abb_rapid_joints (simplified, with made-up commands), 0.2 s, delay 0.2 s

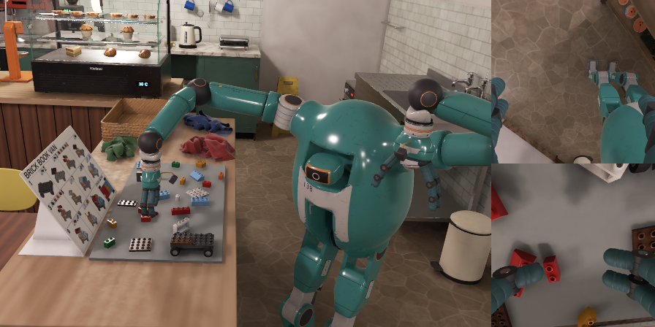R joints 92 76 -98 84 105 -69 -17, 501 -397 72, 0 1 -100, 76 65 1, 53, tips 0 -35 133, 12 35 134, -12 35 134. L joints 106 101 -61 124 -54 106 -37, 285 319 340, 0 0 -100, 0 -100 0, 126, tips 0 75 145, 12 -74 147, -12 -74 147. Torso joints 481. Base. Camera 1262 703 807, -68 -62 -39, -69 72 5
T_ROB_R: MoveAbsJ [92.0,75.9,-97.6,84.0,104.6,-69.3,-17.3], v10, fine, tool0;
T_ROB_R: g_MoveTo 53.1;
T_ROB_R: Set_thumb [0.0,-35.5,132.5];
T_ROB_R: Set_index [11.5,34.8,133.9];
T_ROB_R: Set_middle [-11.5,34.6,134.2];
T_ROB_L: MoveAbsJ [106.4,101.5,-60.8,123.7,-54.4,106.4,-36.7], v10, fine, tool0;
T_ROB_L: g_MoveTo 126.1;
T_ROB_L: Set_thumb [0.0,75.1,145.4];
T_ROB_L: Set_index [11.5,-74.0,146.6];
T_ROB_L: Set_middle [-11.5,-74.0,146.6];
Set_torso [481.4];
Set_base [0.0,0.0,0.0];

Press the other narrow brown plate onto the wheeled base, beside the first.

T_ROB_R: MoveAbsJ [87.4,79.9,-95.1,77.8,105.5,-70.3,-70.9], v200, fine, tool0;
T_ROB_R: g_MoveTo 52.9;
T_ROB_R: Set_thumb [0.0,-35.3,132.5];
T_ROB_R: Set_index [11.5,35.1,133.2];
T_ROB_R: Set_middle [-11.5,35.2,134.1];
T_ROB_L: MoveAbsJ [106.3,101.4,-60.9,123.7,-54.5,106.4,-36.7], v10, fine, tool0;
